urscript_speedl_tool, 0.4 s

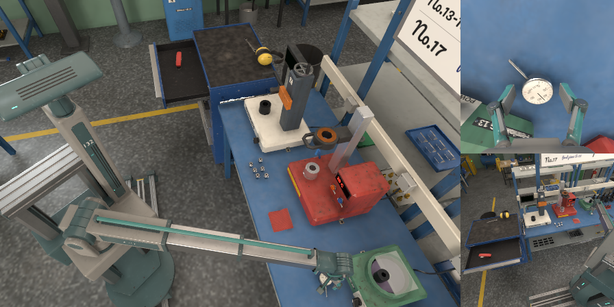R 407 1292 277, 0 100 0, -74 0 68, 79. Base. Camera 1311, 0 81 59, 100 0 0

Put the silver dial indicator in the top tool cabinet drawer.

speedl(in_tool([0.001, 0.000, 0.002, 0.00, 0.00, 0.00]), a=5)
rq_move(136)
set_base([0.000, 0.000, 0.000])
